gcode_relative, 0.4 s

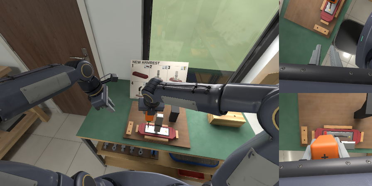R 417 -24 212, 28 1 -96, 1 -100 0, 42. L 379 155 281, 8 -30 -95, -97 -25 0, 21. Base. Camera 54 6 718, 70 4 -71, 6 -100 0

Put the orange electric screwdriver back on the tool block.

T1 G91 G1 X-31.1 Y2.1 Z29.1 A0.0 B0.0 C0.0 S31.9
T2 G91 G1 X-0.4 Y-0.1 Z0.2
